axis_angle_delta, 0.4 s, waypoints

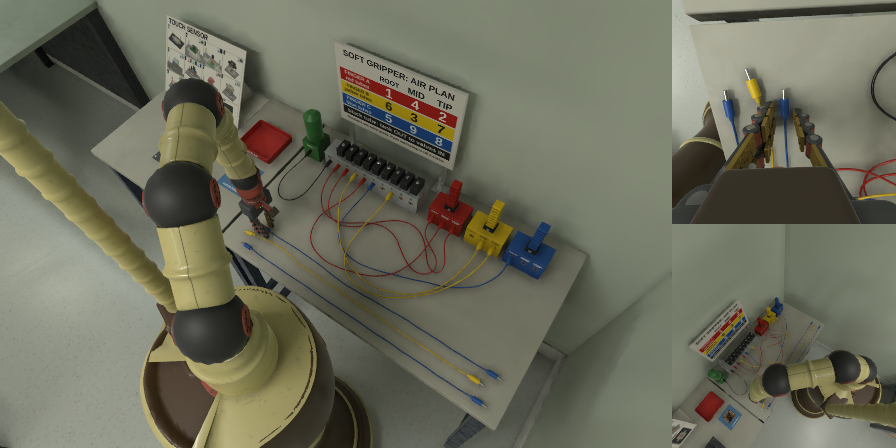R 280 467 865, 0 0 -100, 95 31 0, 27. Base. Camera 109 -364 2135, 24 47 -85, 81 -57 -9

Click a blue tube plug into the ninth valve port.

position: -0.1 -0.1 -0.6; rotation: 0.88 -0.45 -0.15 0.2; gripper: 1.7
